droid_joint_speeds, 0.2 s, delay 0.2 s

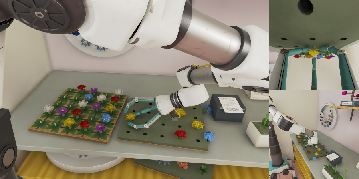R joints 35 65 -67 85 139 -50 -165, 454 -253 40, 14 83 -54, -83 39 40, 43, tips 0 -28 199, 24 14 199, -24 14 200. Torso joints 461. Base. Camera -250 -329 604, 85 7 -52, 9 -100 1

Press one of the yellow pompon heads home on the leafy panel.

[-0.05, 0.01, 0.07, 0.04, -0.05, 0.00, 0.05, 0.68, 0.000, -0.018, 0.000, 0.014, 0.005, 0.000, -0.014, 0.008, 0.000, 0.000, 0.000, 0.000, 0.00]
